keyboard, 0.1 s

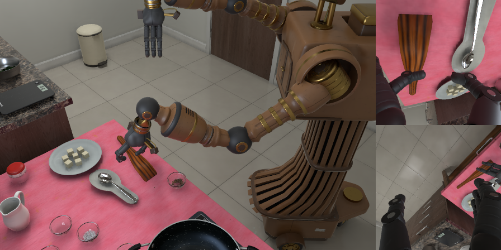R -129 558 1184, 0 100 0, -4 0 -100, 126, tips 0 -75 145, 23 74 147, 0 74 147, -23 74 147. L -220 851 867, -36 93 0, -68 -26 -68, 43, tips 0 31 129, 23 -103 129, 0 -30 131, -23 -103 129. Camera 921, -1 63 78, 100 1 0

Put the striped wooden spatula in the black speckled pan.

R> r1 w1 L> a2 f4 w18 e2 l2
